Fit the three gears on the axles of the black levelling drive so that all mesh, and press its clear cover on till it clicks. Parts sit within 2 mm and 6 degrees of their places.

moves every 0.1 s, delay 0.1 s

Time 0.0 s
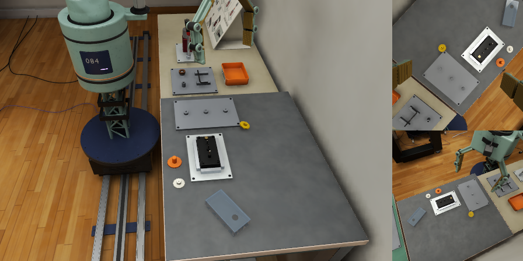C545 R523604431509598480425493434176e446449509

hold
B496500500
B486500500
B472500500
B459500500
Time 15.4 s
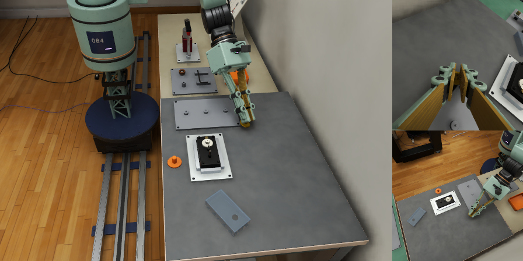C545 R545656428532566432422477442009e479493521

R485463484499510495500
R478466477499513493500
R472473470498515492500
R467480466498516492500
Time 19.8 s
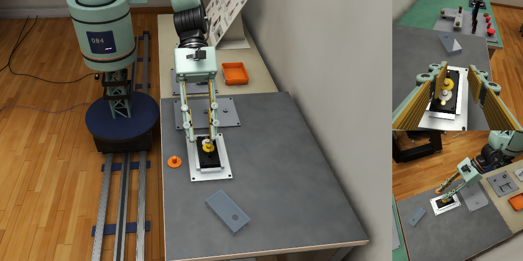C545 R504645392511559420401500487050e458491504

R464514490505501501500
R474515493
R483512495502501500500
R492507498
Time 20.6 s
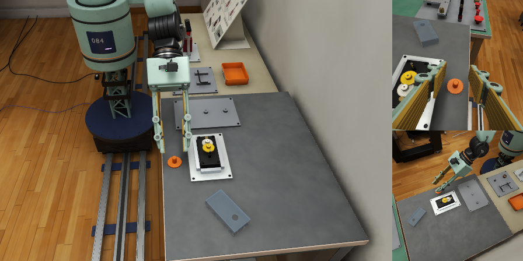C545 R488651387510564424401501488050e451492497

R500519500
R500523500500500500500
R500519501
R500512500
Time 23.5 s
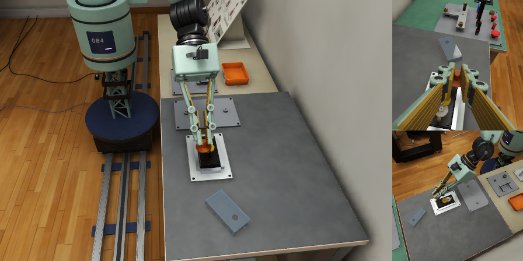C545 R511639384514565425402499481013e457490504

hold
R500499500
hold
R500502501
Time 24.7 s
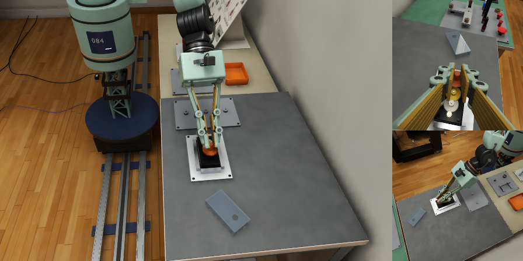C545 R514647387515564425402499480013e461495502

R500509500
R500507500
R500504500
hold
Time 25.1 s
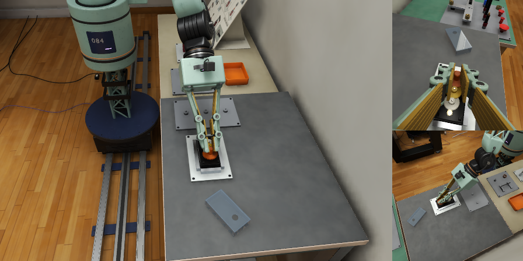C545 R514650387515564425402499480013e462497501

hold
R500501500500500500510
R500501500500499500509
hold
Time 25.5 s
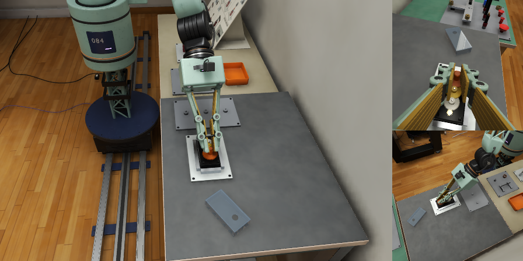C545 R514650387515564424402499480013e462497501

hold
R500500500
hold
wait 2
R500493500500500499500
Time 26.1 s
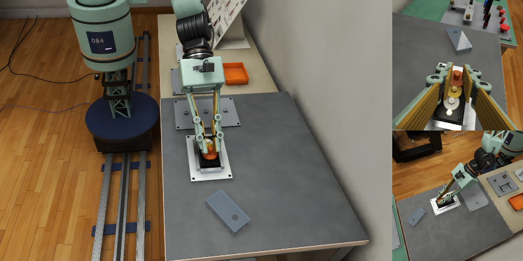C545 R514650387515564425402499479022e462497501

R500487499500500499540
R501482496500500500540
R503484490501499502540
R506489480502498504540
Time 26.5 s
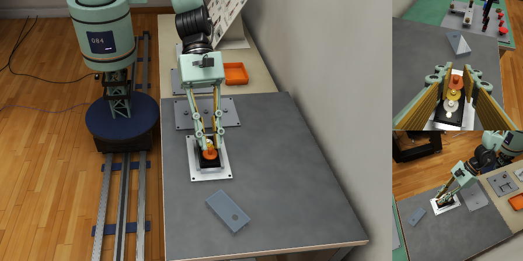C545 R514645386516564425402499479038e460493503

R507494473504496505540
R508499473505495504527
R505499477505494502500
R505500479504493501500
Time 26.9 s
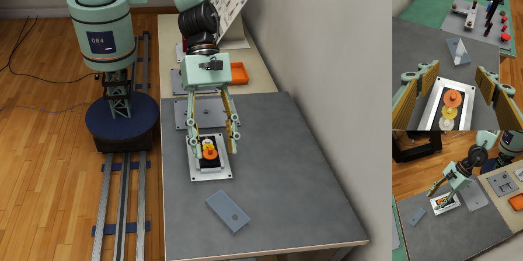C545 R517642375515570430404494473086e458496498

R505501480504492500500
R505501481503492499500
R504501481502492498500
R504502481502491497500
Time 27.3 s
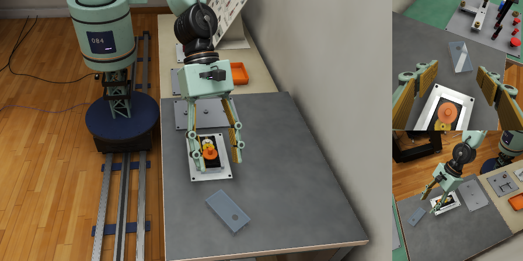C545 R519643367522574436407495463086e454500492

R504502480501491497500
R505502479500490496500
R505503479499490496500
R504504480498491496500
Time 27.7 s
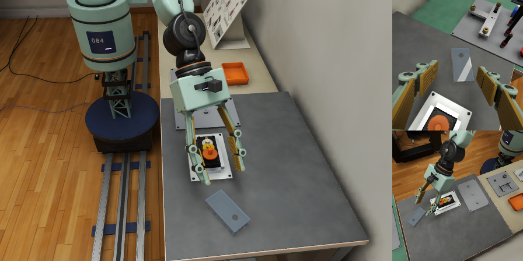C545 R521645360533573441413499451086e449505485

R505502482497493496500
R504503482496494496500
R504506481495494496500
R504507479494494496500
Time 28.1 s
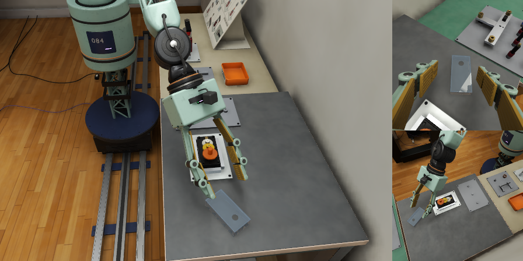C545 R523647353542570442418501442086e446511480

R503507481495495496500
R502506487496496497500
R501503494
hold
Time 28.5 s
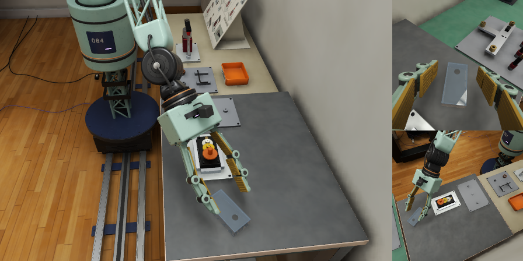C545 R524650346548565441422500437086e444517476

hold
hold
R500508500500500500486
R500516500
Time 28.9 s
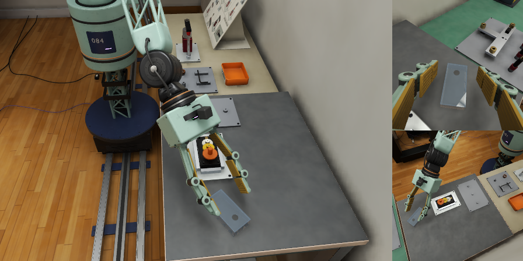C545 R524650346549564440422500437086e444517475

R500523499
R500523499
R500519500500501500500
R500513500
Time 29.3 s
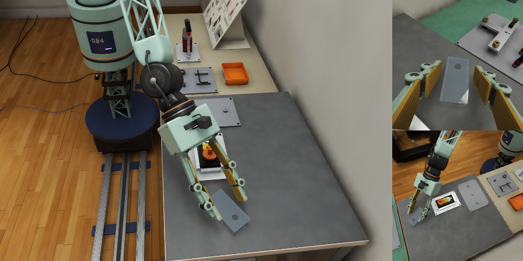C545 R524658346549564441423500437072e445523473

R500506500
R500504500
hold
hold
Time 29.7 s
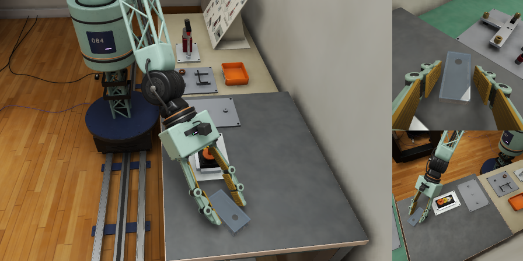C545 R524662346548564440422500437072e446525472

R500501500
R500501500500500500471
hold
hold
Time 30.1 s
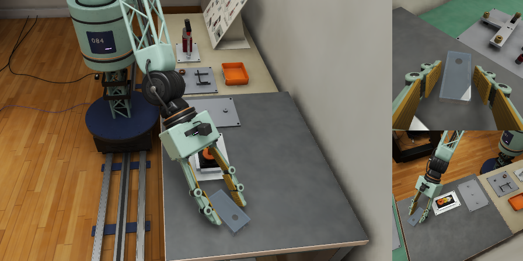C545 R524663346548564440422500437060e446526472

hold
hold
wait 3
R500494500
R499487501
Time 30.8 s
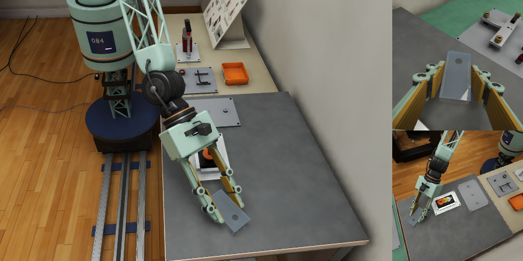C545 R524662346548564440422500437055e446525472

R499479503502502500500
R499474504503504500500
R499473508504506501500
R498476512505507502500
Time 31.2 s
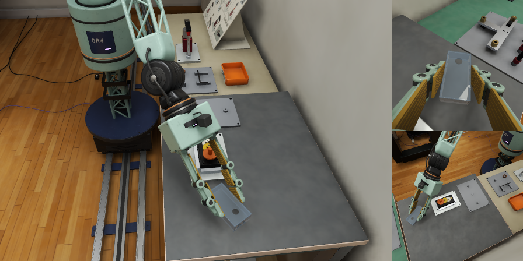C545 R523653347546565440420502441055e446517477

R498480515505507503500
R497484517504507503500
R496486521504509504500
R496488523504510504500
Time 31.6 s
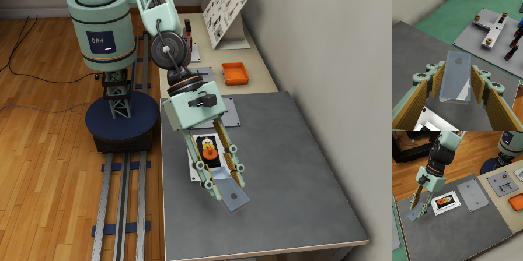C545 R522644353538570440414503450055e448507484

R496493524503509504500
R497495518501508503500
R497497518499508502500
R494500525500509503500
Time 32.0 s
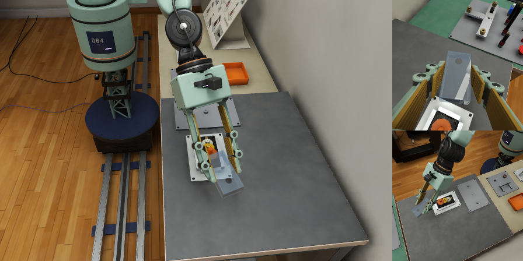C545 R521640359529573438409502460055e451502489

R496495523498510503500
R495497527497510502500
R493501528497509502500
R493501529496509501500
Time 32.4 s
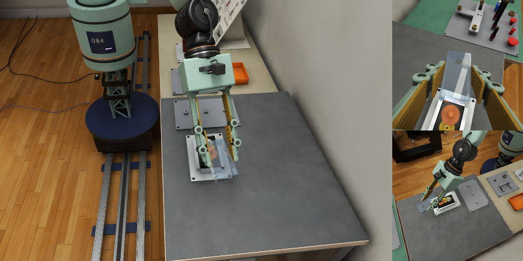C545 R519639371518572433404499473055e456495499

R492502533496509500500
R491505537495508499500
R490506538495506499500
R492507532497504499500
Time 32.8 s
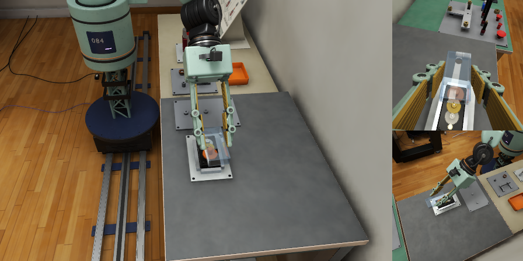C545 R516639386512566426401500484055e461490507

R493508523499503500500
R495506513
R498503505
hold
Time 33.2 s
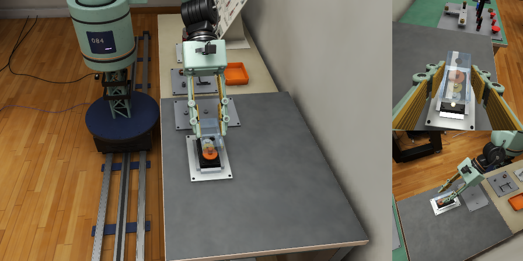C545 R514641394511563423401500486055e463489509

hold
hold
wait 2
R499501501
hold
